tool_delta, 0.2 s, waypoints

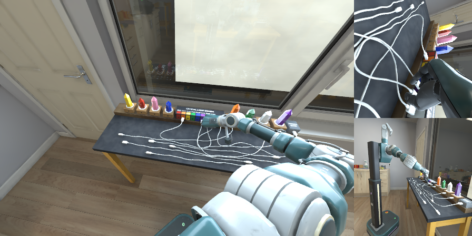R 186 634 499, 9 86 50, -99 0 17, 11, tips 15 29 124, 15 65 125, 7 44 71, -10 41 64, -22 39 58. Base. Head -35 48. Camera 693, 0 75 67, 100 0 0

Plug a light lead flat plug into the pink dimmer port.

R500499502500500500494t500504500i501495500m500500502r500500501l500500501 B500500500
